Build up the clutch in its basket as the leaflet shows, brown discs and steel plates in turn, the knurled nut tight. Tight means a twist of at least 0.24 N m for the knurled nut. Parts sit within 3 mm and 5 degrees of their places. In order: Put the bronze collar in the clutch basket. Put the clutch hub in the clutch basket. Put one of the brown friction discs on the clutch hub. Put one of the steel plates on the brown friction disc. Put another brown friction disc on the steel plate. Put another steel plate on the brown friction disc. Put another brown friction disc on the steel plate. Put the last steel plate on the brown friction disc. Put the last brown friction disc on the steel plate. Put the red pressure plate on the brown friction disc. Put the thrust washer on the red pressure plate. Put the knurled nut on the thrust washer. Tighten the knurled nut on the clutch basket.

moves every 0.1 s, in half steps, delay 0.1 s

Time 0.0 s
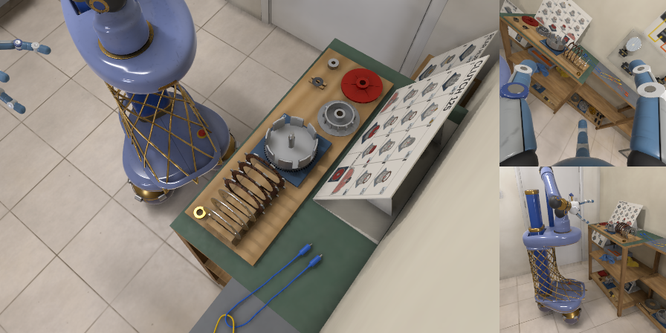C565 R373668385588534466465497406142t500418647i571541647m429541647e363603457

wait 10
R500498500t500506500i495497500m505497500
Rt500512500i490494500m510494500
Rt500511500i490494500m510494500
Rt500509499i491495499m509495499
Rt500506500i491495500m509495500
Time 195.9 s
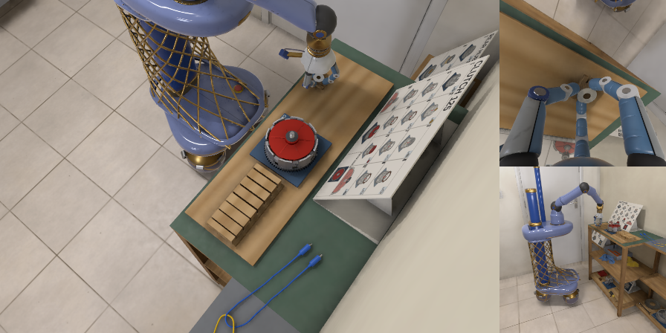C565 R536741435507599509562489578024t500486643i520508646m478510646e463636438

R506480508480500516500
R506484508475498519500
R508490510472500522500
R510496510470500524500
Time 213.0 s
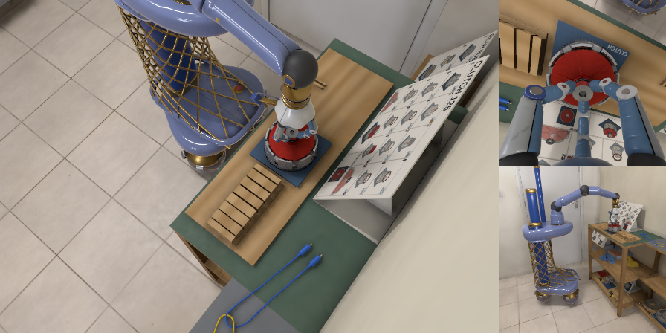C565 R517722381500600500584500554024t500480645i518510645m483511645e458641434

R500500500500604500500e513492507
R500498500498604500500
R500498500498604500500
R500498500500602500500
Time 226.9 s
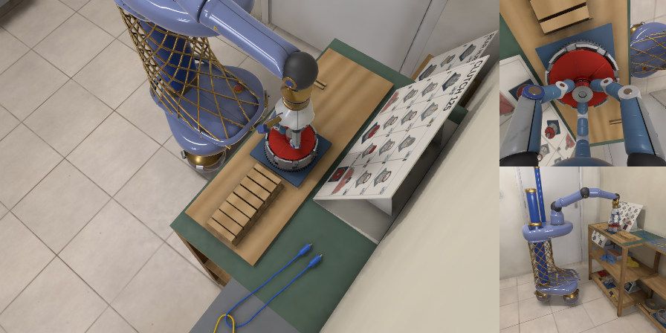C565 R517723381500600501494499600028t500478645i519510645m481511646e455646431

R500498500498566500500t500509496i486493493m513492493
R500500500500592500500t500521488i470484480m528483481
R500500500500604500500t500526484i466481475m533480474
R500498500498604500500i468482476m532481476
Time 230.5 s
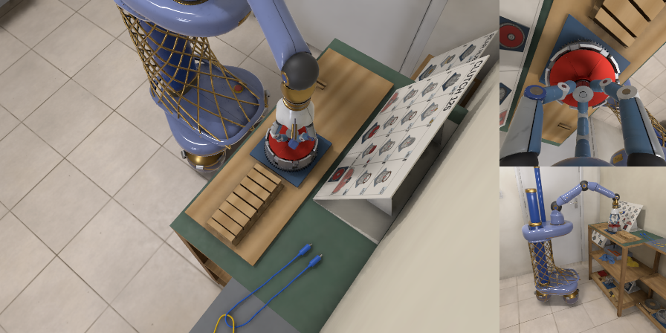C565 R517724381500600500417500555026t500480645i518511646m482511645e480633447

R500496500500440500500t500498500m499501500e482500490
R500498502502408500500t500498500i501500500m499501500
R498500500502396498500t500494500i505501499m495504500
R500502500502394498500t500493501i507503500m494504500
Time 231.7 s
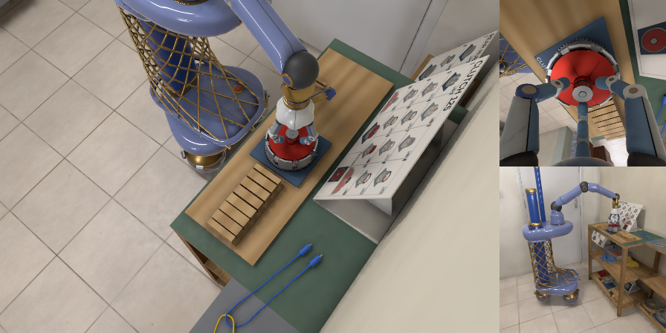C565 R517723381500600500504500400046t500469646i527515646m473516647e468635440

R500500500502394500500e478514487
R500500500502394500500
R498500500502394500500
R500500500502394500500
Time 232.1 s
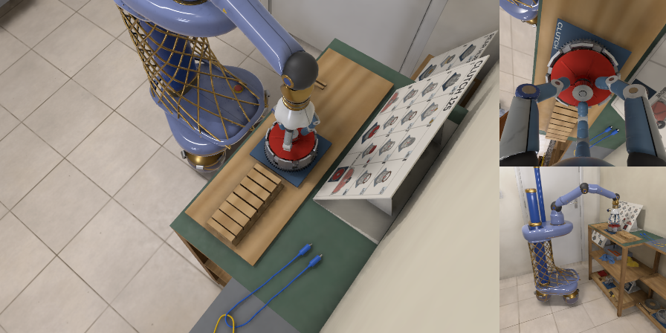C565 R517723381500600500576500435046t500469646i527515646m473516647e464638438

R502500500502394498500
R500500500502394498500e480514487
R500500500500394500500
R500500500500394500500
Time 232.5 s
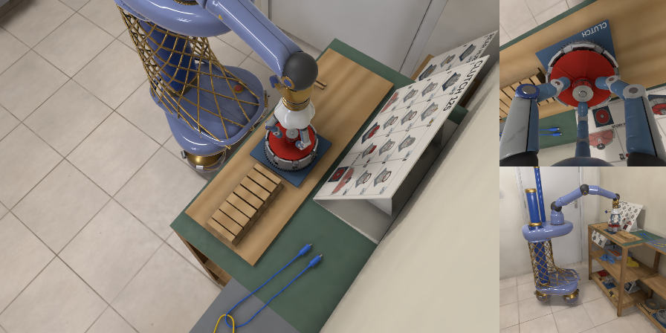C565 R517723381500600500598500522046t500469646i527515646m473516647e459641435

R500500502502392500500e484518488
R500500500502394500500
R500500498500394500500
R500500500500394500500
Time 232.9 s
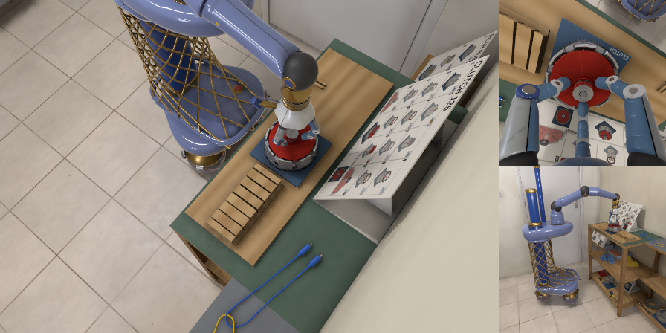C565 R517723381500600500558500582046t500469646i527515646m473516647e457644433

R500500502502396500500e485516493
R500500502502402500500
R500500500500440500500
R500500500
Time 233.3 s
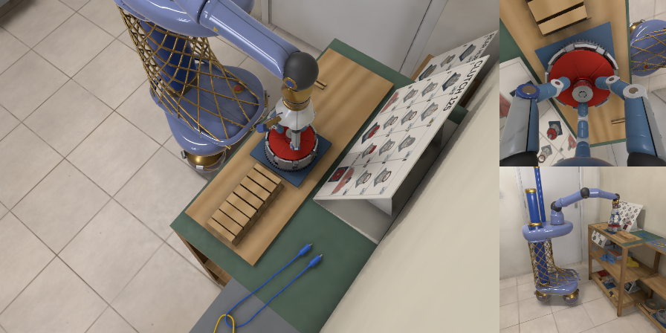C565 R517723381500600500484500599046t500469646i527515646m473516647e454647431

R500500500500498500500
hold
hold
R500500500500502500500t500502500i498499500m502498500
R500500500500504500500t500507500i493496500m507495500
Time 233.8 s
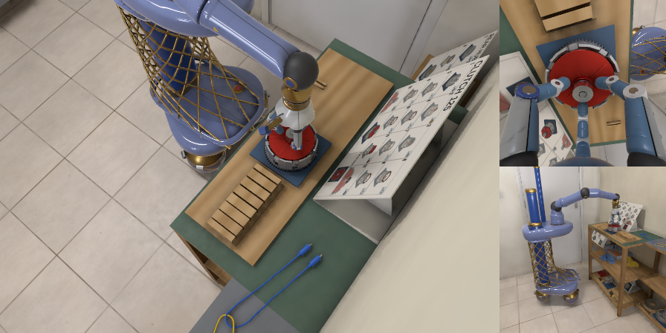C565 R517723381500600500484500599046t500469646i526515646m473516647e454647431

R500500500500506500500t500511500i491495500m509494500
R500498500500510500500t500507498i490494496m511494496
R500498500500524500500t500500501i499499500m502499500
R500500500498540500500t500504499i494497498m506497498
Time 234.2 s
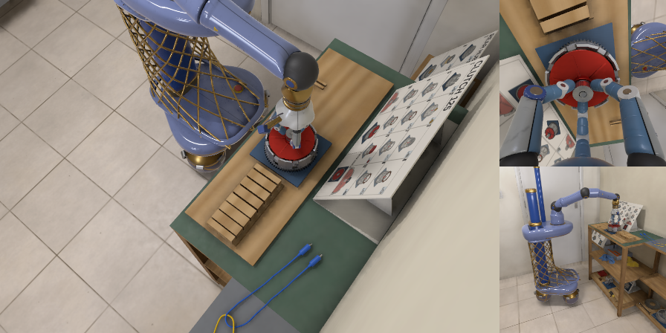C565 R517724381500600500494500600029t500477646i520511646m481511646e455647431

R500498500498566500500t500515494i482490491m518489491
R498498500500592500500t500526486i469482479m531482478e507490506
R500498500500602500500t500527484i467481475m533480474
R500496500498604500500t500524486i469483478m530481477
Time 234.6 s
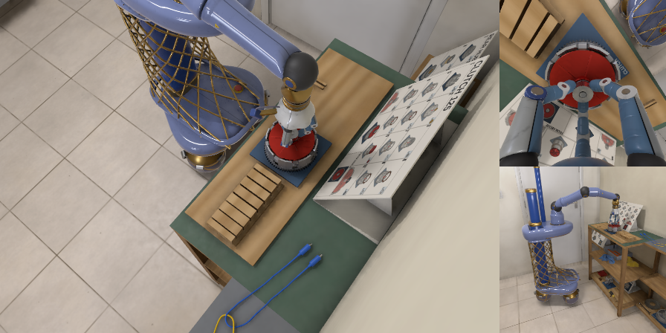C565 R517724381500600500547500589025t500480645i518509646m483511646e456645432

R500496500498604500500t500522488i471485480m528482480
R500496500498604500500t500521489i471486481m527483481e510488509
R500496500498604500500i472486482m526483482
R500496500500604500500
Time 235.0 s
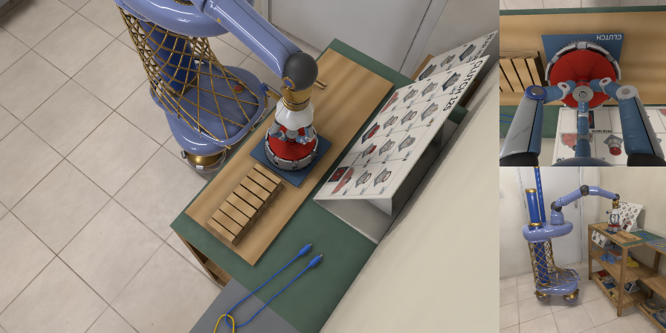C565 R517724381500600500596500527025t500480645i518509646m483511646e459642434

R500496500500602500500t500520489
R500496500498604500500t500520490
R500496500498604502500e514488509
R500494500498604502500i473487483m525484483
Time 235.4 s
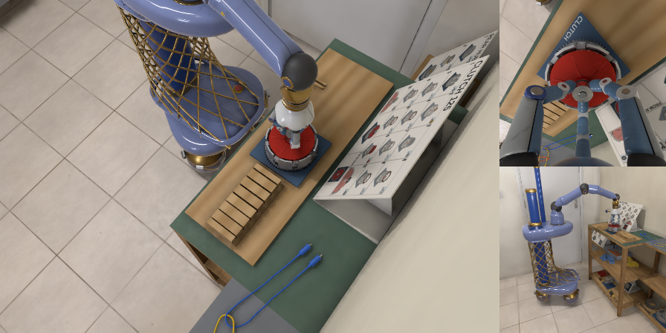C565 R517724381500600500586500449025t500480645i518509646m483511646e462639437

R500494500498604500500
R500494500498604500500
R500494500498604500500
R500494500498604500500t500519490i474488484m525485484
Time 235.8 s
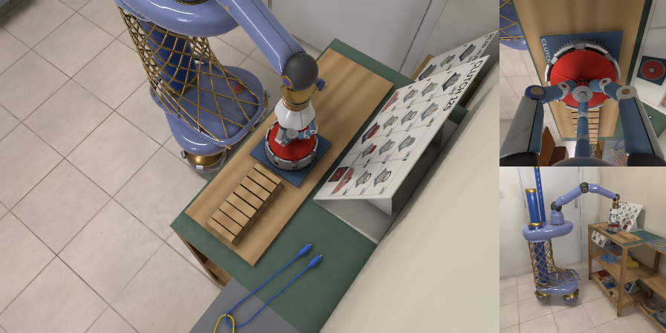C565 R517724381500600500523500403025t500479646i518509645m483510646e466636439

R500494500498604500500i475488485e514494509
R500494500498604500500m525485484
R500494500498602500500
R502494500500602502500
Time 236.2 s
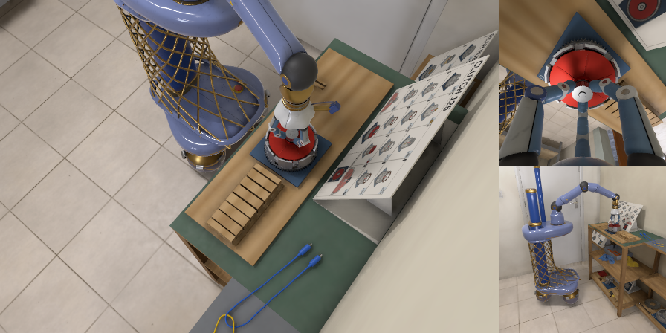C565 R517724381500600500446500416025t500479646i517510646m482510646e470635441

R502494502500606502500
R500494502498606500500
R500494502498604500500t500518491i477487485e514492511
R500492500498604500500
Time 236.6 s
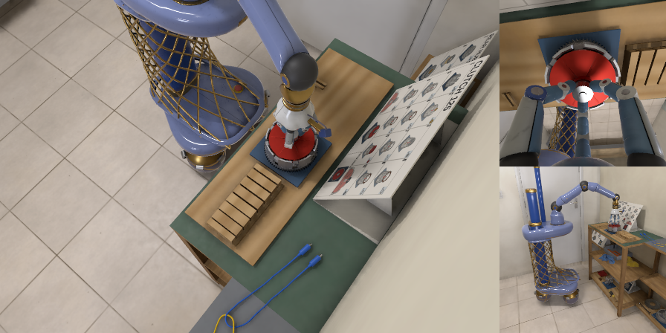C565 R517724381500600500402500482025t500480645i517510646m482510646e474634444

R502492500498604502500
R502492500498596502500
R502492500498560500500
hold
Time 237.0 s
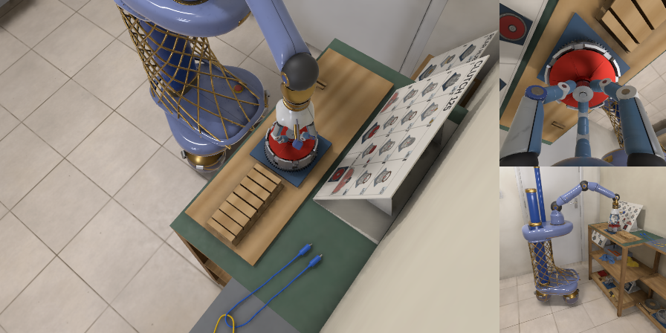C565 R517724381500600500415500552025t500480645i518510646m483511646e479633446

R500492500500502500500
hold
Rt500513494i481491490m518488489
R502494502500500500500t500504498i493497497m507496497
Rt500499500i501500500m499500500
R500496500500490500500t500499500i501500500m499501500
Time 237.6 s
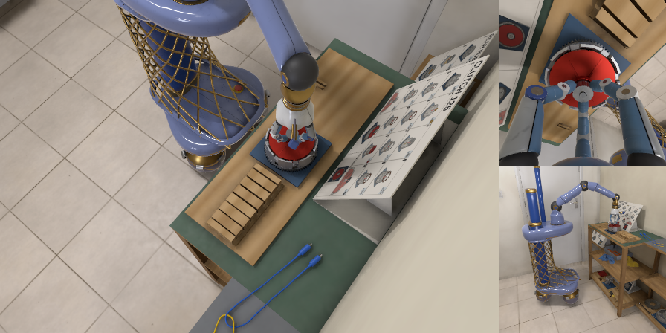C565 R517724381500600500417500556026t500480646i519510646m483511646e479633447

R500498500500474500500t500498500i501501500m498501500
R500500500500442500500t500498500m498501500e483500492
R498500500500412500500t500494500i504502499m494503499
R498500502502400500500t500493501i507503500m493503500
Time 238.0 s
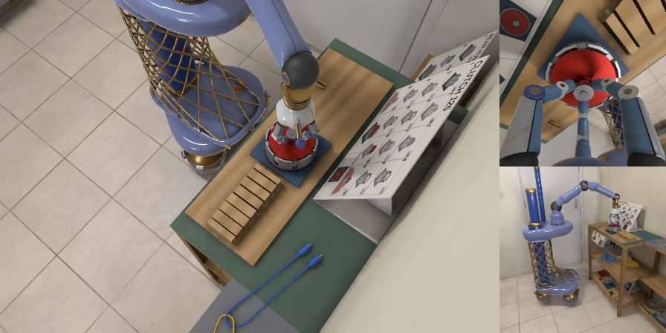C565 R517724381500600500406500535031t500477646i521512647m480513647e478633446

R500500502502398500500t500494501i506503500
R500500500502398500500
R500500500502400500500t500498500i501501500
R500500500502400500500e475506484
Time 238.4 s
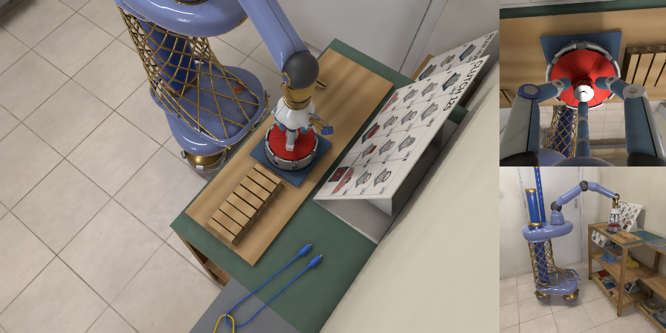C565 R517724381500600500414500449045t500470647i527515646m474515647e473634443

R500500500502398498500
R498500500502398498500
R500500500502400500500
R500500500502398500500
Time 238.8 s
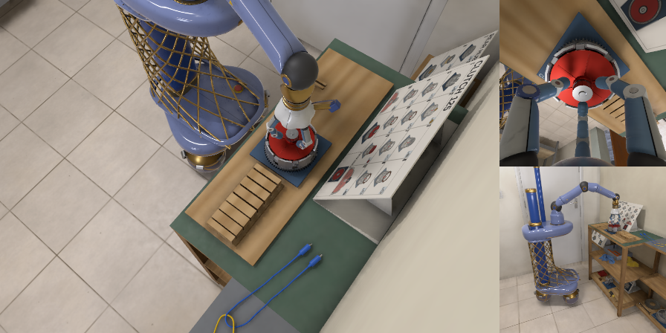C565 R517724381500600500466500406046t500469646i527515646m473515647e469635441

R498500500502398500500
R500500500500400500500
R500500500500400500500e478512487
R500500502502398500500
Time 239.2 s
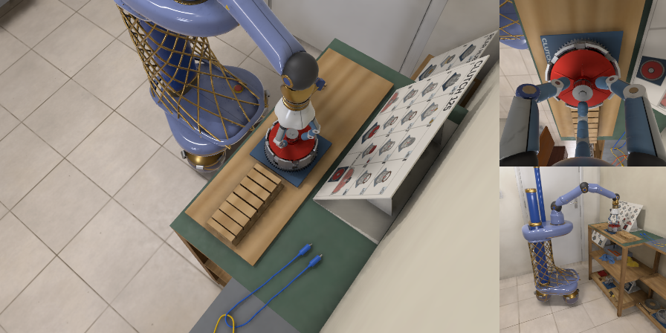C565 R517724381500600500543500410046t500469646i527515646m473515647e466636439

R500500500502400500500
R500500500502398500500
R500500500502398500500
R498500500502398500500
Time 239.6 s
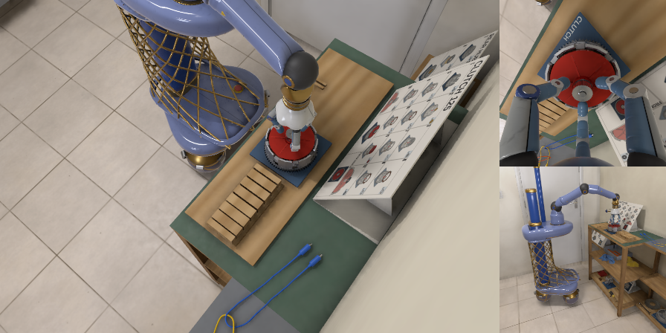C565 R517724381500600500594500467046t500469646i527515646m473515647e462639436

R500500500502398500500e482516488
R500500500502398500500
R500502500502400500500
R500500500500398500500
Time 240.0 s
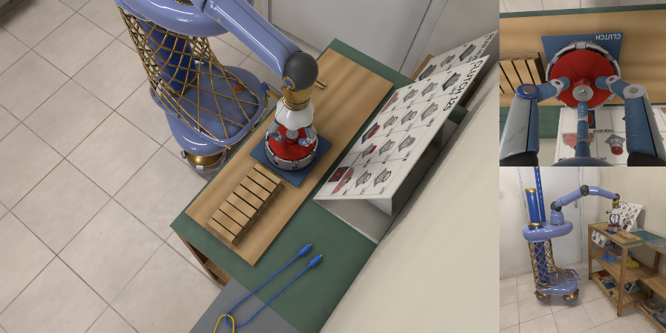C565 R517724381500600500590500544046t500469646i527515646m473515647e458642434

R500500500500406498500e484514490
R500500500500442500500
R500500500500480500500
hold
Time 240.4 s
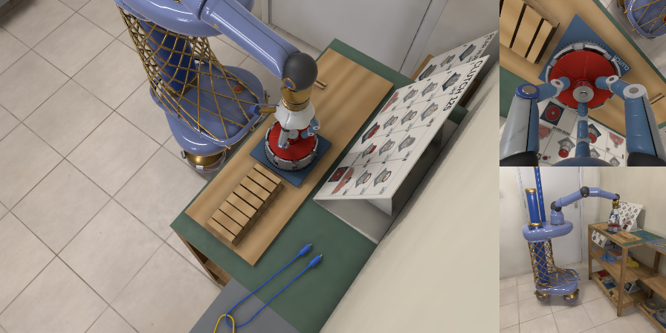C565 R516724380500600500545500589046t500469646i527515646m473515647e456645432

hold
R500500500500504500500t500502500i498499500m502498500
Rt500508500i493496500m507496500
R500498500500506500500t500511500i490494500m510494500
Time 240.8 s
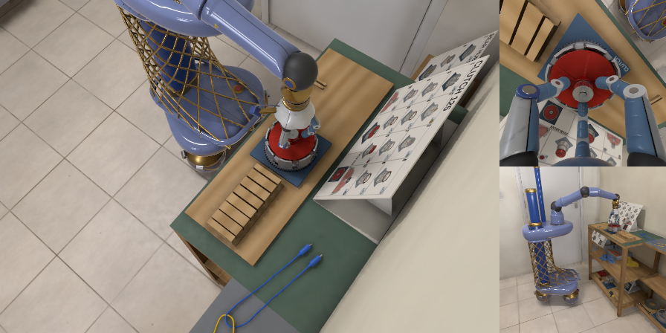C565 R517724381500600500545500589044t500470646i526515646m474515647e456645432

R500498500500512500500t500506500i495497500m505498500
R500500500500524500500t500508497i489494495m512493495
R500500500500538500500t500518491i476487486m524486486
R500498500500564500500t500528484i466481475m533480475
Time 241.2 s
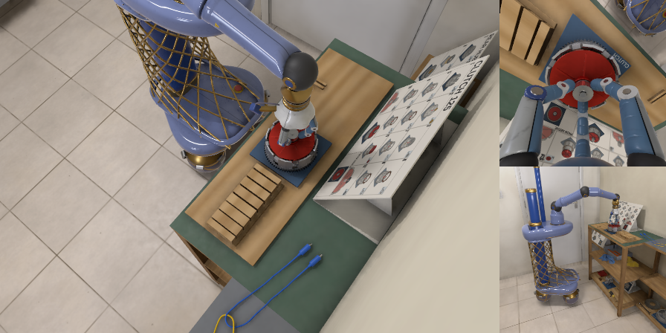C565 R517724381500600500554500584028t500478646i520511646m481511646e456644432

R500498500498588500500t500529482i464480472m535479472
R500496500498598502500t500529482e510488509
R500496502500600500500i464481472m533479472
R500496500498600500500i465482473
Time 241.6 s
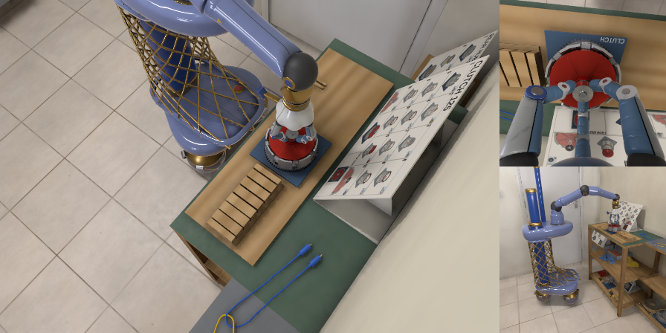C565 R517724381500600500596500528024t500480645i518509645m484510645e459641434

R500496500498600500500t500528483m533479473
R500496500500600500500
R500496500500598500500
R500494500498600500500e512488511
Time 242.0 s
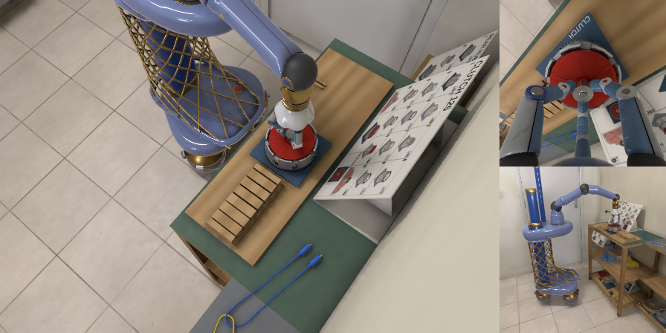C565 R517724381500600501592500461024t500480645i518510645m483510645e462639436

R502494500498600502500
R502494500498600502500
R502494500498600500500
R500494500498600500500
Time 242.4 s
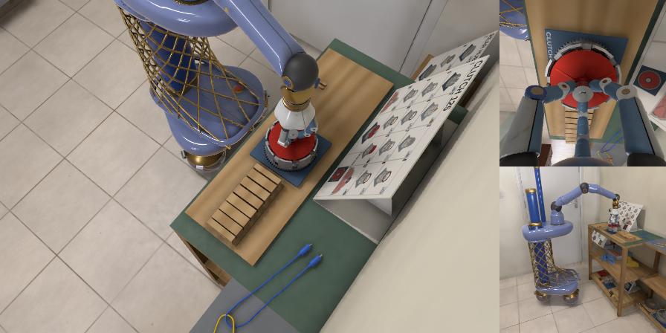C565 R517724381500600500530500405024t500480645i518510645m483510646e467636439

R500494500498600500500e512492509
R502494500498600500500
R500494500498600500500
R502494500498598500500
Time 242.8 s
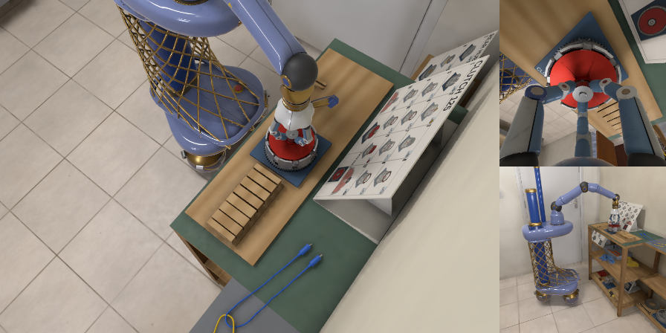C565 R517725381500600500463500407024t500480645i518510645m483510646e469635441

R502494500498592500500
R500494500500556500500
R500492500500520500500
hold
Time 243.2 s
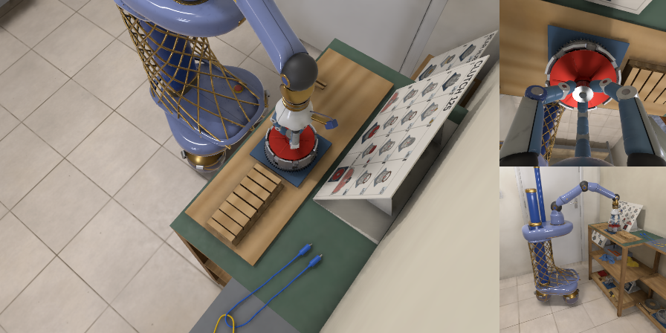C565 R517725381500600501415500447024t500480645i518510645m483510646e473634443

hold
R500496500500512500500
R498498500500526500500
R498498500498530502500
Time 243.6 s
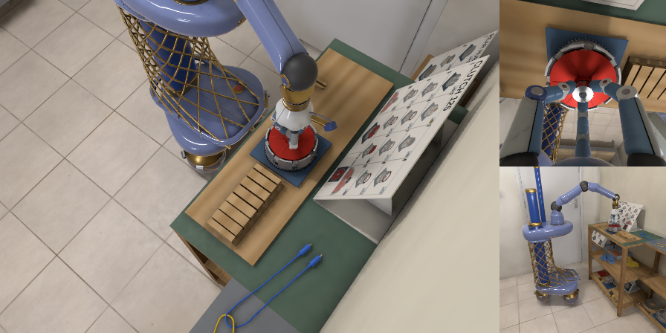C565 R517725381500600501411501454024t500480645i518510645m483510646e473634443

R500498500498528502500t500523487i471484480m528481479
R500498500500518500500t500522488i472485481m527482480
Rt500521489i473486483m526482481
Rt500524487i470484479m529480478
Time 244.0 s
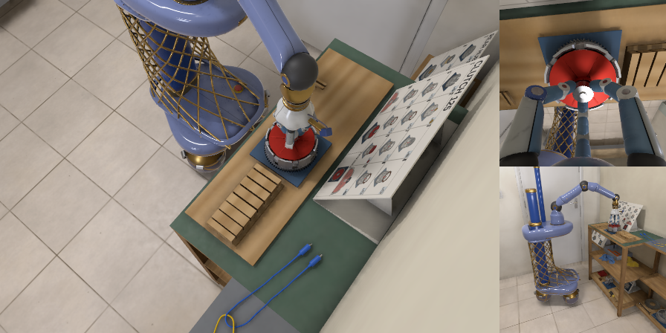C565 R517725381500600500405500470024t500480645i518510645m483510646e474634444

Rt500527484i466482475m532479473
Rt500528483i465481473m534478472
hold
R498498500500502500500
R498498500500514500500m533478472
R500498500500524500500e498500500
R500498500500518500500
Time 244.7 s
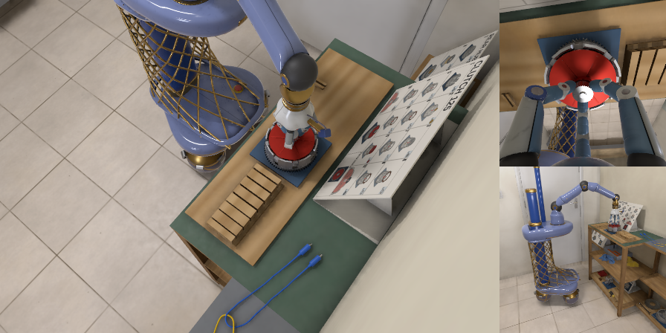C565 R517725381500600500403500477024t500480645i518510645m483510646e474634444

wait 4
R498496500
hold
hold
R500496500500514500500
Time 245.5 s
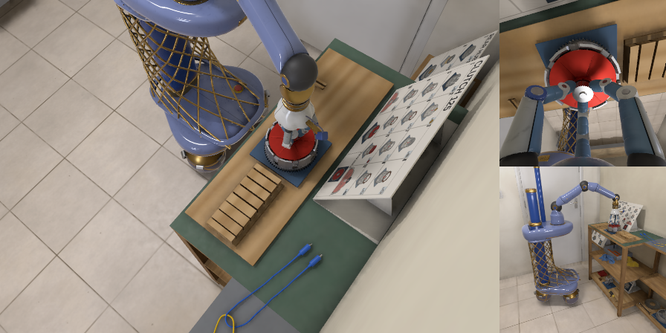C565 R516725381500600501402500482024t500480645i518510645m483510646e474634444

R500496500500526500500
R500496500498518500500
hold
hold
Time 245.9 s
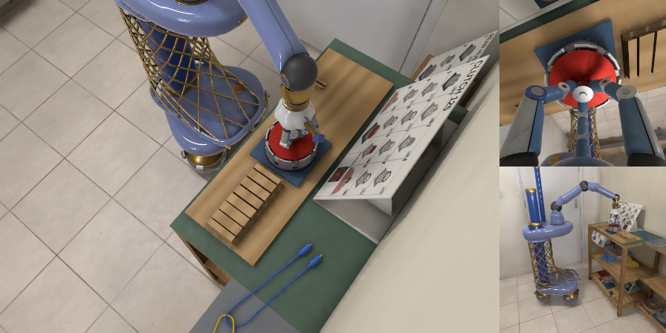C565 R517725381500600500400500493024t500480645i518510645m483510646e475633444

R500496500500514500500
R498496500500526500500
R498496500500518502500
Ri465483474m532477472
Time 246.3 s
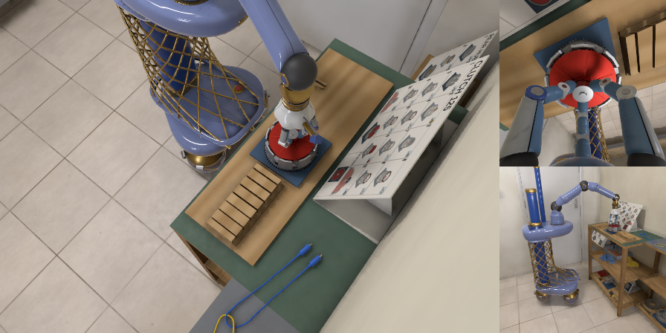C565 R516725381500600500400500503024t500480645i518509645m483510646e475633445

R500496500500502500500
hold
hold
R498496500500514500500
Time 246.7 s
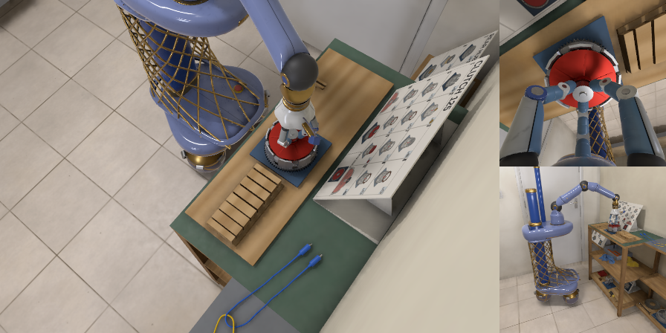C565 R517725381500600500400500506024t500480645i518509645m483510646e476633445

R498496500500526500500
R498496500500520500500
hold
hold
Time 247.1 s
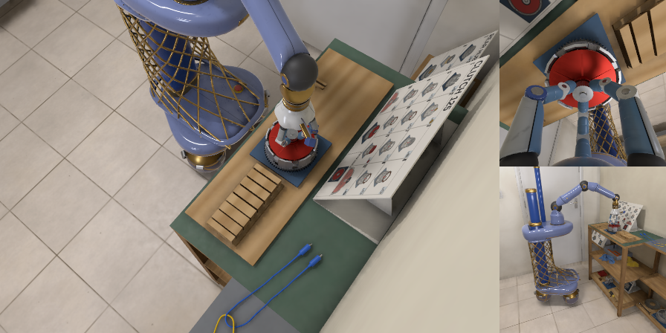C565 R516725381500600501402500518024t500480645i518509645m483510646e476633445

R500496500498514500500
R500496500498526500500
R498496500500520500500i464484474m531475472
hold
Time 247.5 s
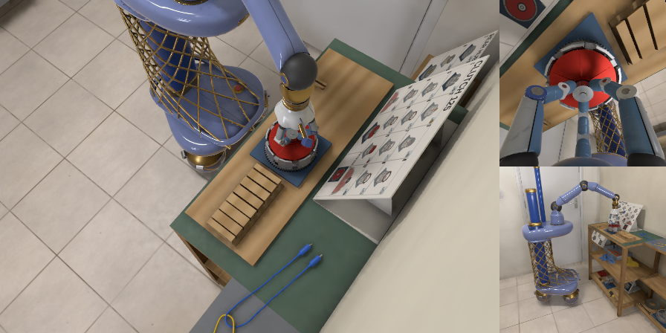C565 R517725381500600500404500527024t500480645i519508645m484511645e477633446

hold
R498496500500514502500i463485473m530474472
R498496500500526502500
R498496500500520500500
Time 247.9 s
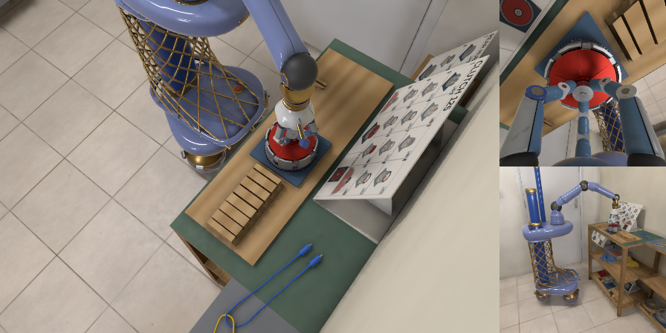C565 R517725381500600500406500533024t500480645i519508645m484511645e478633446

hold
hold
R500496500500512500500
R500496500500520500500
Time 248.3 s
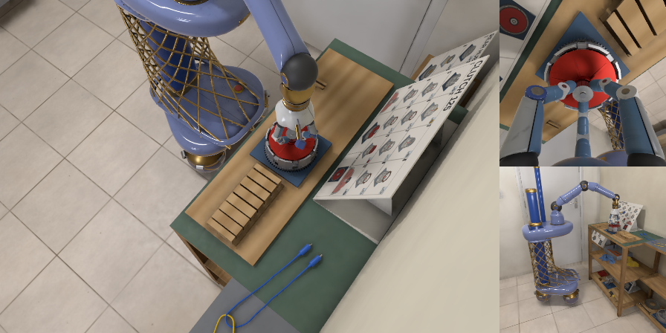C565 R516725381500600500409500541024t500480645i518509645m483510645e478633446

hold
R498496500500506500500
hold
hold
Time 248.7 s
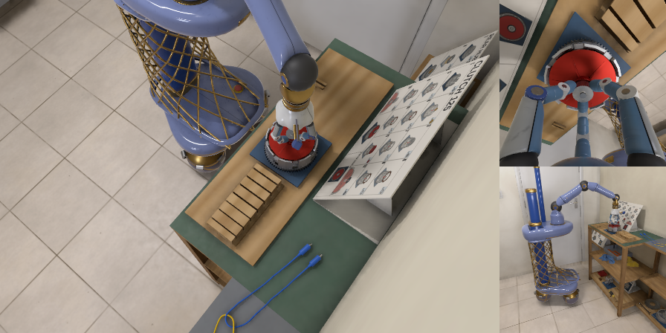C565 R517725381500600500413500549024t500480645i518509645m483510646e479633446

R498494502500514500500
R500494502500526500500i463485473m531474471
R500496500500520500500
hold
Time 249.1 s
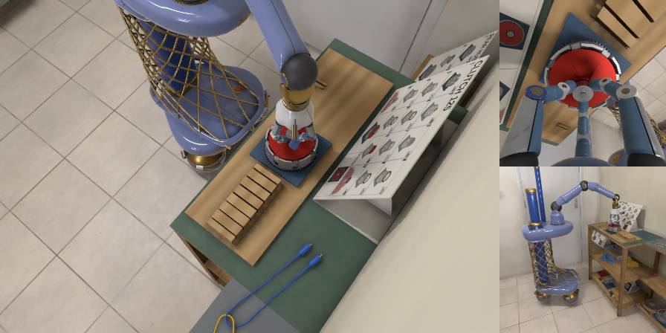C565 R517725381500600501417500556024t500480645i519509645m484510645e479633447

hold
hold
hold
R500494502
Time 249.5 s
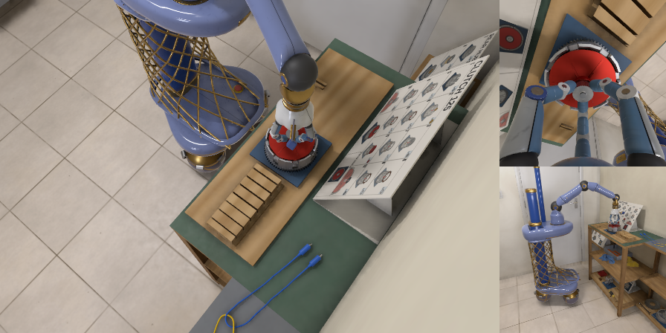C565 R517725381500600501419500559024t500480645i518509645m483510646e479633447

R500492502
hold
hold
R500494502498512500500
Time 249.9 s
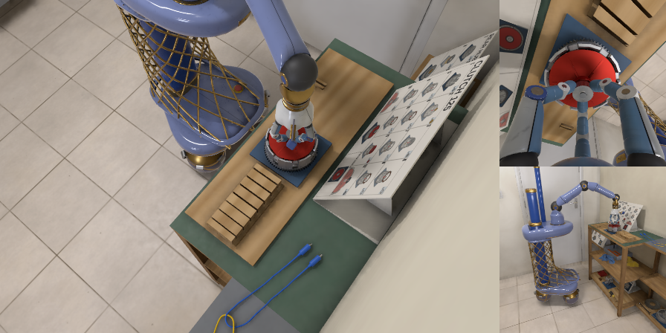C565 R516725381500600501419500559024t500480645i518510645m483509646e479633447

R500494502498520500500
R500492502500514502500
hold
R498494502500502500500t501528483i462486473m530473472
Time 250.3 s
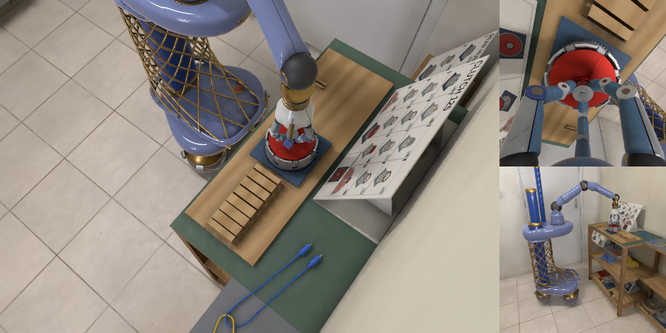C565 R517725381500600500425500566024t500480645i519509645m483510645e480633447

hold
hold
R500492502500512500500
R500492502500520500500
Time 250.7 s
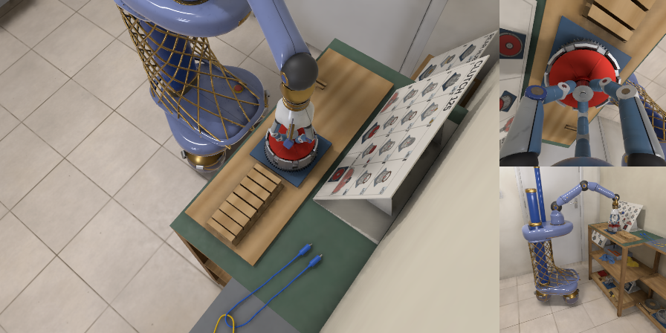C565 R517725381500600500424500565024t500480645i519509645m483510645e480633447

R498494502500516500500
hold
Rt501528483i461489472m528472472
hold
